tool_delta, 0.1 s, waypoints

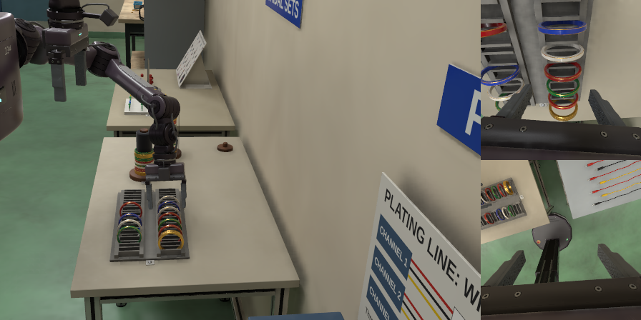R -324 310 1074, 0 100 0, -6 0 -100, 110. L -176 758 1440, 9 96 -28, 100 -8 4, 86. Base. Camera 858, 2 39 92, 100 -5 0

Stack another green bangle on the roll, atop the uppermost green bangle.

R500500500500500500500 L490506529503491490500 B500500500
